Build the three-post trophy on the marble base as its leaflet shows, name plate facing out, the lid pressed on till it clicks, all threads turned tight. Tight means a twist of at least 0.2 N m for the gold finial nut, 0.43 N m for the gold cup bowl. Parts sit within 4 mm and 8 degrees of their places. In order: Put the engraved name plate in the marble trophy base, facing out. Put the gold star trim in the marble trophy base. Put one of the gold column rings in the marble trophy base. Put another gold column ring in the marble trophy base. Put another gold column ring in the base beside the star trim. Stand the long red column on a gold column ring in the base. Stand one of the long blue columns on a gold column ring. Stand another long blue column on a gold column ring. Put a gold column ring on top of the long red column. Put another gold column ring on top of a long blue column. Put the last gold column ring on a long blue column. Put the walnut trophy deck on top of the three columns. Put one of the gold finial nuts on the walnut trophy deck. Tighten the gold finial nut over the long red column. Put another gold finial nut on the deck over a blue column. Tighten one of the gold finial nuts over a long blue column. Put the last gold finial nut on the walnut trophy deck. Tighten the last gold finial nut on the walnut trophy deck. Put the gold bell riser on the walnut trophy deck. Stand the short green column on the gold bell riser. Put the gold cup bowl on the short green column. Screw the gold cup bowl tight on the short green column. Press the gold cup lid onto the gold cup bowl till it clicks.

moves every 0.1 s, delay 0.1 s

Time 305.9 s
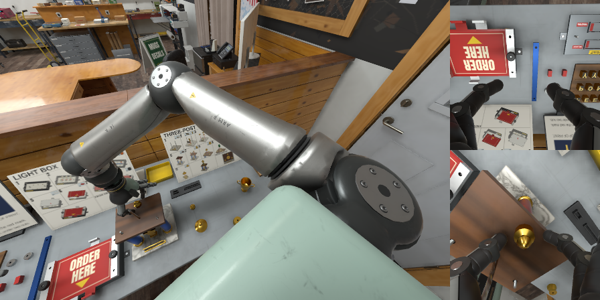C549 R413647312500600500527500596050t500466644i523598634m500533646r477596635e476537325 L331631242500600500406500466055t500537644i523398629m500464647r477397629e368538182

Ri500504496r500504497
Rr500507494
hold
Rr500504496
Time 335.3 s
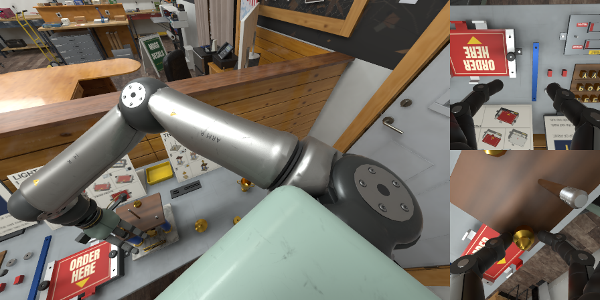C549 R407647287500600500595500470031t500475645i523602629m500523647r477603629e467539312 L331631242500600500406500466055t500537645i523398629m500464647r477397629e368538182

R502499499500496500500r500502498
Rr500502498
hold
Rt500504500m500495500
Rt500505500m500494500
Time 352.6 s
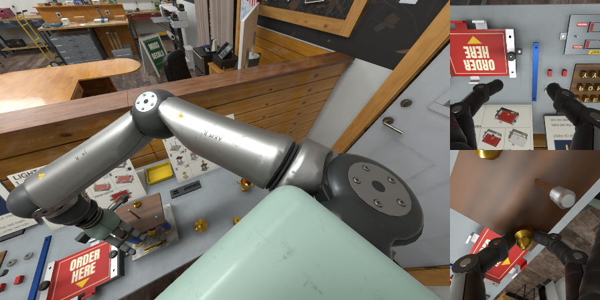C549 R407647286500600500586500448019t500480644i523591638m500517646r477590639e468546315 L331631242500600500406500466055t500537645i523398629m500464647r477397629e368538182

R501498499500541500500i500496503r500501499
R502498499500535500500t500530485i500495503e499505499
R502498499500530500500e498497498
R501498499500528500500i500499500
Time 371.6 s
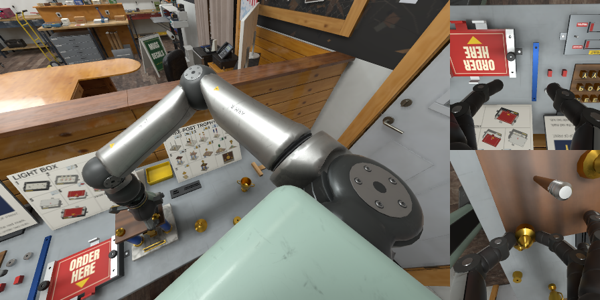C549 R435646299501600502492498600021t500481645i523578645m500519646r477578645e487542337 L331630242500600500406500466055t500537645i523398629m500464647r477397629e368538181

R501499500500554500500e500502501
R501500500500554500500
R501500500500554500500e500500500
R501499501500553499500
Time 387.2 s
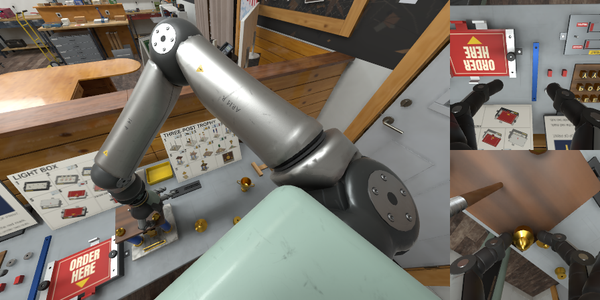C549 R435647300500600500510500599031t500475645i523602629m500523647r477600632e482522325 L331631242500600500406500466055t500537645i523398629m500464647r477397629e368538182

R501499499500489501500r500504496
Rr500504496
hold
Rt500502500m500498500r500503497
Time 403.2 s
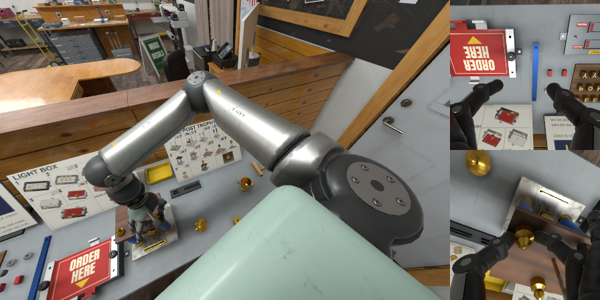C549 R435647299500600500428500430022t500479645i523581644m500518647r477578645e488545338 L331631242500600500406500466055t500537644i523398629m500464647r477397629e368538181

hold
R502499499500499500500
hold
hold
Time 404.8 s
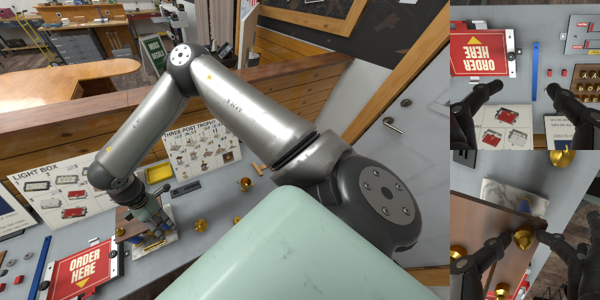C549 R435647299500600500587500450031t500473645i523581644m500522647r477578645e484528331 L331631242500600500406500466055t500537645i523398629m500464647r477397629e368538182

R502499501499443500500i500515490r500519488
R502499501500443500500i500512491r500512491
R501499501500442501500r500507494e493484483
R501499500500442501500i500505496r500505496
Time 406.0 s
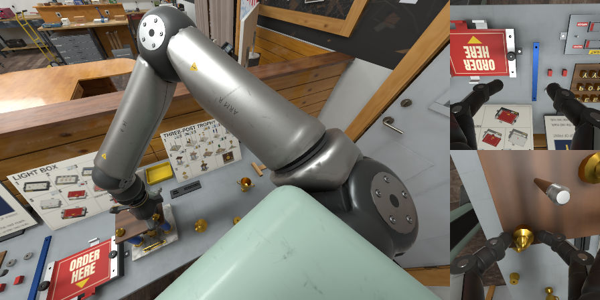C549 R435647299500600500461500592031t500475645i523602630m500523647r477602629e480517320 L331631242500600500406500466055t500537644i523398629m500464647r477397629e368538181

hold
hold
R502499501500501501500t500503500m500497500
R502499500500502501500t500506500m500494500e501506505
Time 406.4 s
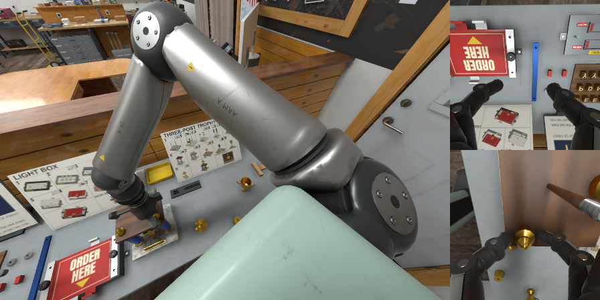C549 R435647299500600500451500587031t500475645i523602630m500523647r477602629e479517320 L331631242500600500406500466055t500537645i523398629m500464647r477397629e368538182

R502499499500502500500e502508508
R502499499500502500500t500501500m500494500e501509507
R501499500500502500500t500506498m500490497e501508506
R501500500500502500500t500518492i500497502m500472487r500497502
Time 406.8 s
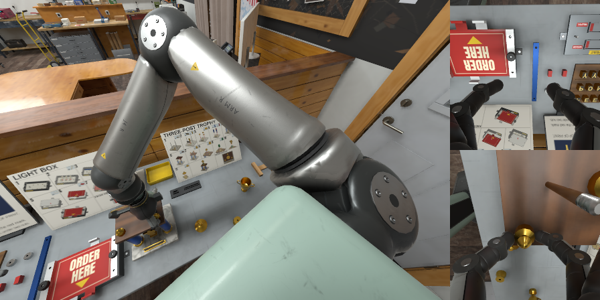C549 R435647299500600500454500589024t500478646i523602630m500519648r477602629e481519323 L331631242500600500406500466055t500537645i523398629m500464647r477397629e368538182

R502500500500503500500t500530485i500494505m500459474r500494505
R502499499500504500500t500532483i500494505m500457471r500494505
R501499499500508500500t500532483i500494505m500457471r500494505
R501498499500526500500t500529486i500494505m500459475r500494505
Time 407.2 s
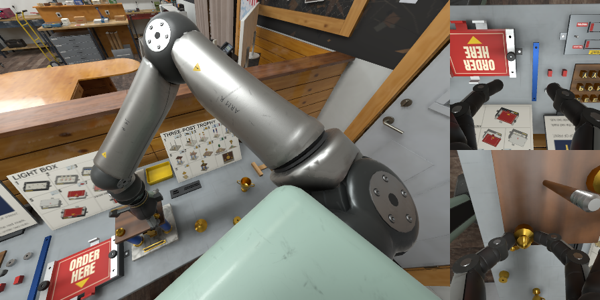C549 R435647299500600500459500591019t500480644i523597634m500517646r477597634e481520324 L331631242500600500406500466055t500537644i523398629m500464647r477397629e368538181

R501498499500545500500t500529486i500493505m500458474r500493505
R500498500500553500500t500531484i500494504m500457471r500493505
R500498500500555500500r500496503
R500498500500556500500i500496502m500457472r500496502
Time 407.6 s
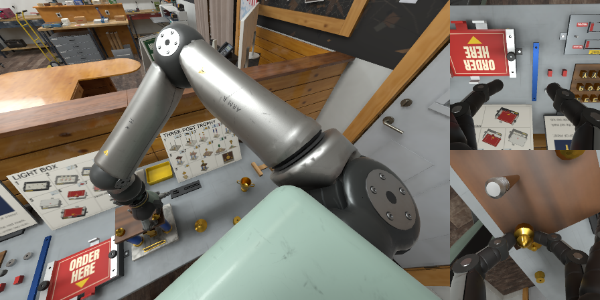C549 R435647299501600500512500599019t500480644i523590639m500517646r477590639e482524328 L331630242500600500406500466055t500537645i523398629m500464647r477397629e368538182

R500498501501555500500i500496502r500499501e503514509
R500498501501549500500i500496502
R501498502500543500500i500495503r500498501
R501498502500537501500i500495503r500499500
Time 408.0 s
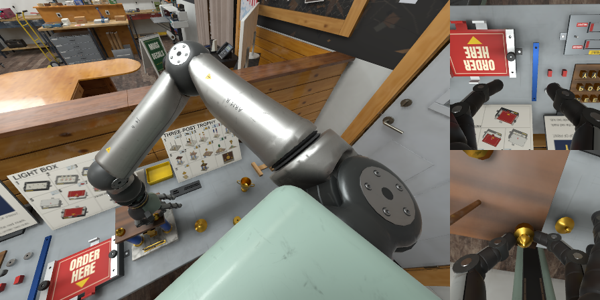C549 R435647299501600500584500554019t500480644i523585642m500517646r477588640e485533334 L331631242500600500406500466055t500537644i523398629m500464647r477397629e368538182

R501498502501531500500
R502498502501529500500i500498501r500498501
R502498502500528500500r500495502e501505502
R502498502500528500500
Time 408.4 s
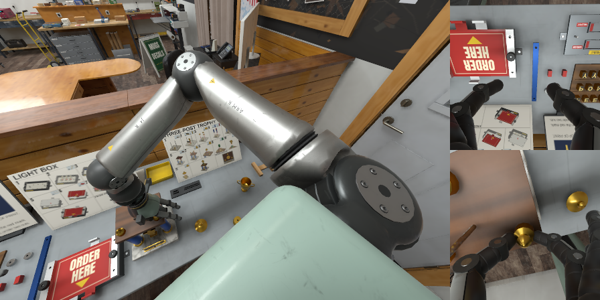C549 R435647299500600500599500514019t500480644i523581644m500517646r477586641e486536335 L331631242500600500406500466055t500537644i523398629m500464647r477397629e368538182

R503498502501528500500r500496502
R503498502501528500500r500496502
R503498502500527500500
R504498502500528500500
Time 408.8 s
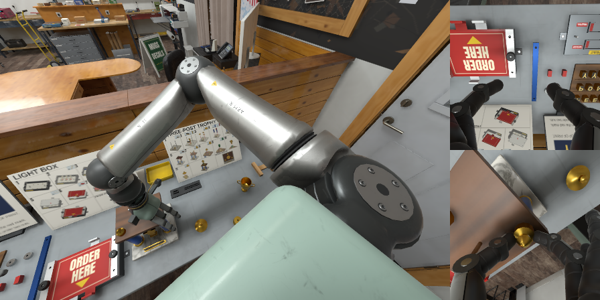C549 R435647298500600500595500469018t500480644i523580644m500516646r477580644e487539337 L331631242500600500406500466055t500537644i523398629m500464647r477397629e368538182

R504498502501529500500e499500499
R504498502501528499500e497499497
R504498502500528499500
R505498502500528500500
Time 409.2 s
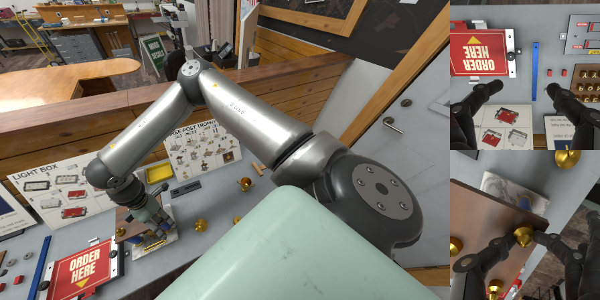C549 R435647298500600500574500432018t500480644i523580644m500516646r477578645e487541338 L331631242500600500406500466055t500537645i523398629m500464647r477397629e368538182

R505498501501528500500
R503499500500499500500
hold
hold
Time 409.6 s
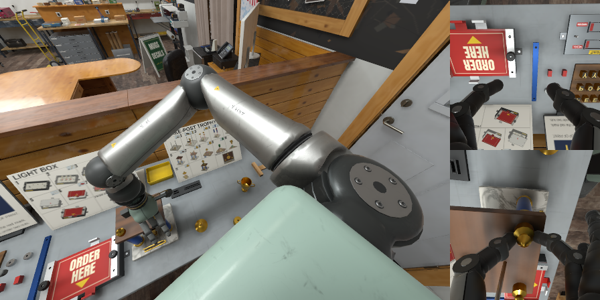C549 R435647298499600499560500420018t500481644i523580644m500516646r477578645e488542338 L331631242500600500406500466055t500537645i523398629m500464647r477397629e368538181

hold
hold
hold
R502499500500500500500
hold
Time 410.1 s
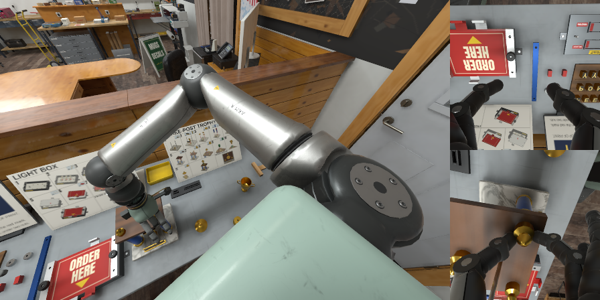C549 R434647298499600499563499422017t500481644i523580644m500516646r477578645e487542338 L331631242500600500406500466055t500537645i523398629m500464647r477397629e368538181

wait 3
R504499501501499500500t500516494m500476489
R505499501501497500500t500499500m500499500
R505499501500497500500m500501500
R504499501500497500500
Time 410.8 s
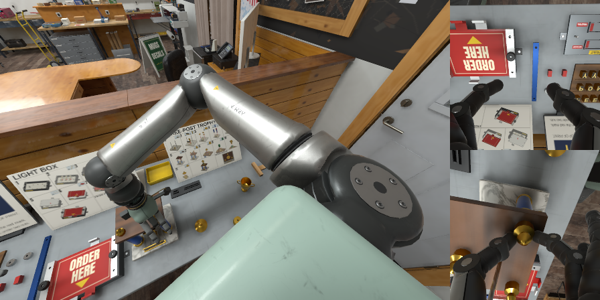C549 R434647298499600499564500423019t500480644i523580644m500516646r477578645e487542338 L331631242500600500406500466055t500537644i523398629m500464647r477397629e368538182

R504499501500495500500t500500499
R503499501500492500500m500500499
R504499501501483500500t500498499m500502499
R504499501501473500500t500498500m500502500
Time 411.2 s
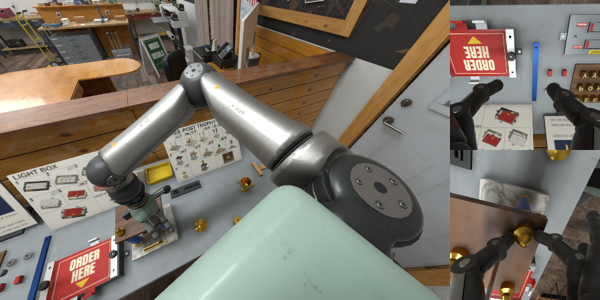C549 R435647299499600499572500431024t500478644i523580644m500519646r477578645e487541338 L331631242500600500406500466055t500537644i523398629m500464647r477397629e368538181

R504499501501468500500t500498500m500502500
R504498501501470500500m500501500
R503498500500482500500
R503499500500494500500
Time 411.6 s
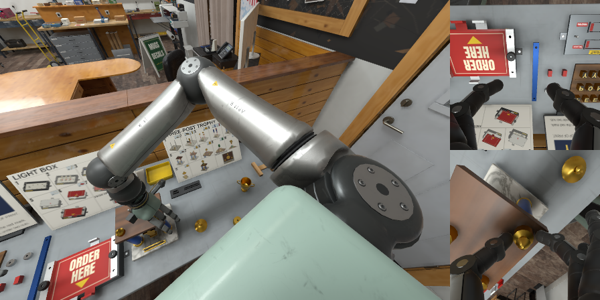C549 R436646299500600500595500468028t500475644i523580644m500521646r477578645e487538336 L331631242500600500406500466055t500537644i523398629m500464647r477397629e368538181

hold
hold
R501500500
R500500500500501500500t500501499
Rt500502499
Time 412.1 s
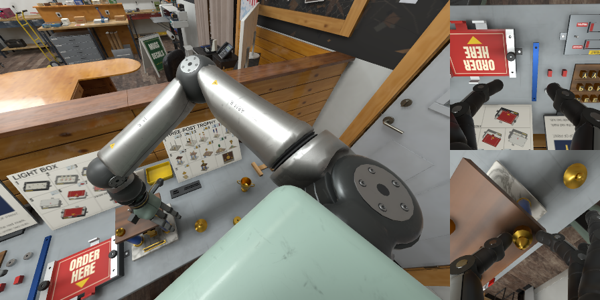C549 R436647299500600500596500470029t500475644i523580644m500521646r477578645e486538336 L331631242500600500406500466055t500537644i523398629m500464647r477397629e368538181

R500499499t500501500
R501499499
Ri500501499r500502499
Rt500499501i500522485m500500501r500524484
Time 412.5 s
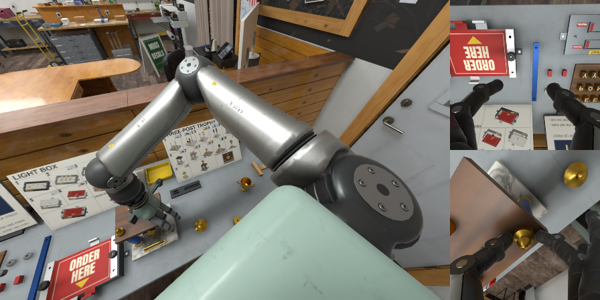C549 R435647299500600500595500470028t500476644i523580644m500521646r477578645e486538336 L331631242500600500406500466055t500537644i523398629m500464647r477397629e368538181

Rt500503501m500496501
R502499500500501500500i500518487
Rt500504500m500495500
R501500500500501500500t500499500m500497500
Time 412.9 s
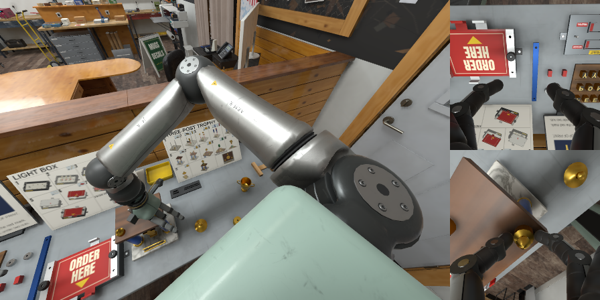C549 R435647299500600500595500469025t500476645i523600631m500519647r477600631e486538336 L331631242500600500406500466055t500537644i523398629m500464647r477397629e368538181

Rt500512496i500499501m500482493r500499501
R502499500500501501500t500523490i500496503m500465481r500496504
R502499500500502501500t500532484i500493506m500455470r500494505
Ri500493505m500457471r500494505
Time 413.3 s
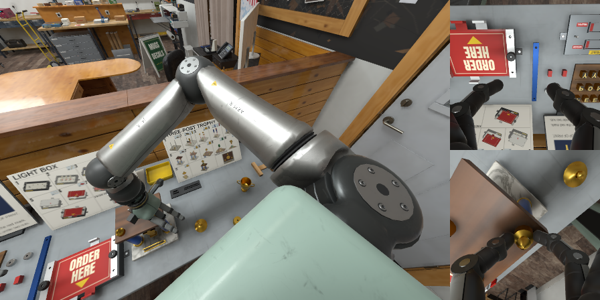C549 R435647299500600500595500468021t500478645i523599632m500516646r477600631e486538337 L331631242500600500406500466055t500537645i523398629m500464647r477397629e368538182

R501499499500501500500i500494505m500457471r500494505
R501499499500502500500i500494505r500493505
R501498499500503500500i500493504
R502498499500504500500i500495503r500494504
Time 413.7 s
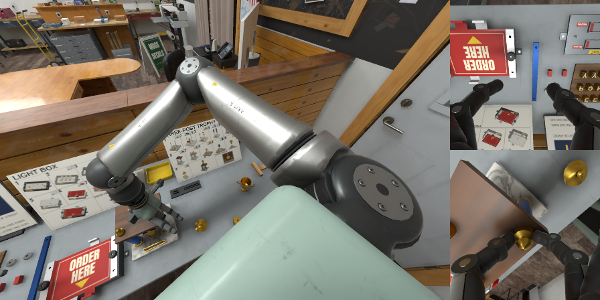C549 R435647299500600500594500465020t500479644i523592638m500516646r477592638e486538336 L331631242500600500406500466055t500537645i523398629m500464647r477397629e368538181

R501499499500506500500i500496503r500493504
R501499499500508501500i500493504r500493504
R501498499500509501500i500495503m500456471
R501498498500510500500i500499500r500495502e499499499
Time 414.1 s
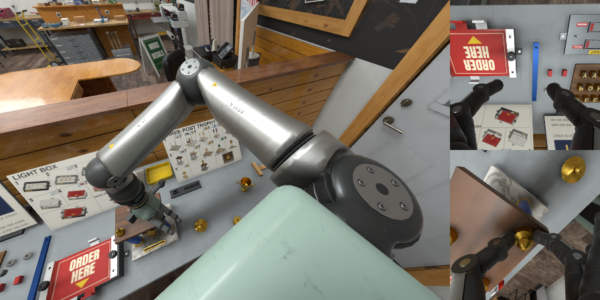C549 R435647299500600501591500458019t500479644i523587641m500516646r477586642e486539336 L331631242500600500406500466055t500537644i523398629m500464647r477397629e368538181

R501499498500510500500i500499500r500496502
R500499497500510501500
R500498497500517501500i500496502r500496502
R500498497499523500500
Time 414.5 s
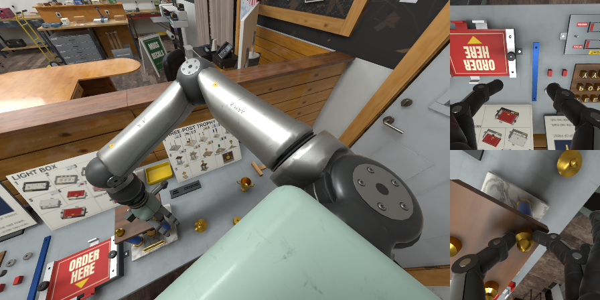C549 R435647299500600501584500446019t500480644i523583643m500516646r477581644e486539336 L331630242500600500406500466055t500537645i523398629m500464647r477397629e368538181

R502500501500492500500i500496502
hold
hold
hold
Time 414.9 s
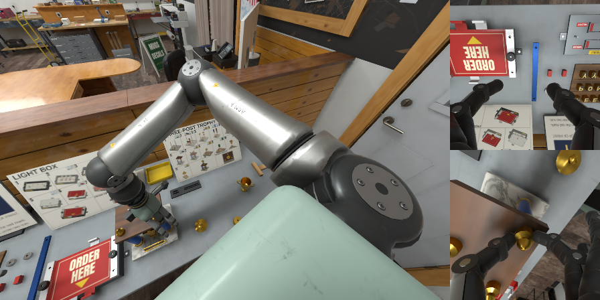C549 R435647300500600500583500445019t500480644i523579645m500516646r477578645e487540337 L331630242500600500406500466055t500537644i523398629m500464647r477397629e368538182

hold
hold
R502499500501498500500t500516494m500475488
R502499501501497500500t500499500m500499500
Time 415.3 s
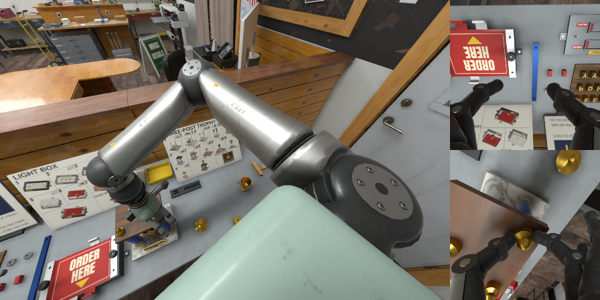C549 R435647300500600500583500445019t500480644i523579645m500516646r477578645e487540337 L331630242500600500406500466055t500537645i523398629m500464647r477397629e368538182

R502499501500497500500m500500501
R502500500500497501500m500500499
R502500500500496501500t500500499m500500499
R502499500500490500500t500499500m500500499
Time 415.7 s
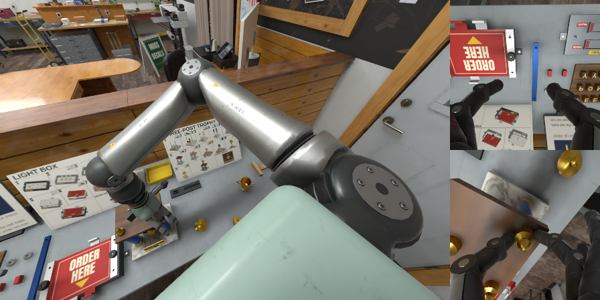C549 R435647300500600501585500448024t500478644i523579645m500519647r477578645e487539337 L331630242500600500406500466055t500537644i523398629m500464647r477397629e368538182

R501499499500472500500t500497500m500502500
R501499498500457501500e495486492
R501499498500469501500m500501500
R501498500500489500500i500502499r500502499
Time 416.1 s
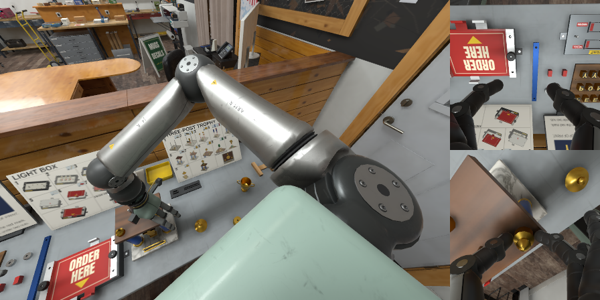C549 R435647299500600501599500484027t500475644i523579645m500520647r477578645e486536335 L331630242500600500406500466055t500537645i523398629m500464647r477397629e368538181

R502499500i500512493m500503500r500513493
Rt500500501i500516490r500514492
Rt500501501i500516490r500514492
Ri500512492r500513491
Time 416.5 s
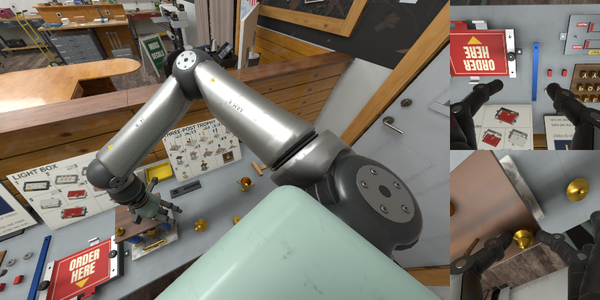C549 R435647299500600501600500494030t500474644i523588640m500522647r477587641e486535335 L331630242500600500406500466055t500537644i523398629m500464647r477397629e368538182

Rt500502500i500510492m500496500r500512491
Rt500505500m500495500
Rt500505500m500495500
R501499500500501500500t500501500m500495500
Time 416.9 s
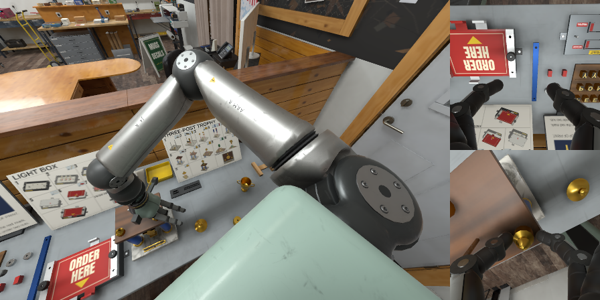C549 R435647299500600501600500494027t500476645i523600631m500521647r477601631e486535335 L331630242500600500406500466055t500537644i523398629m500464647r477397629e368538181

Rt500499500i500503497m500495500
R502499500500501500500t500507498m500490497
R502499500500502500500t500520492i500501499m500474487r500498502
Rt500530486i500498502m500460475r500494505
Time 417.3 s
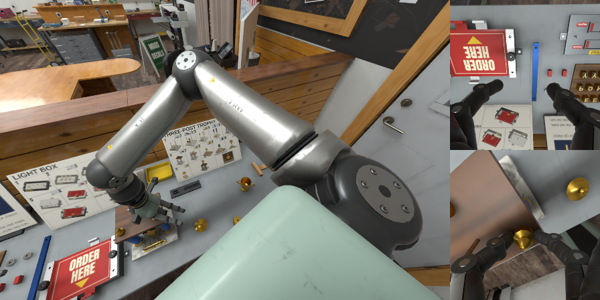C549 R435646299500600501600500492022t500477645i523599633m500517647r477602630e485535335 L331630242500600500406500466055t500537644i523398629m500464647r477397629e368538181

R501499500500501501500t500532483i500495504m500458471r500492506
R502499500500501501500t500532484i500494505m500458472r500493506
R502499500500502500500i500494504m500457472r500494505
R502499500500503500500i500495503r500493504
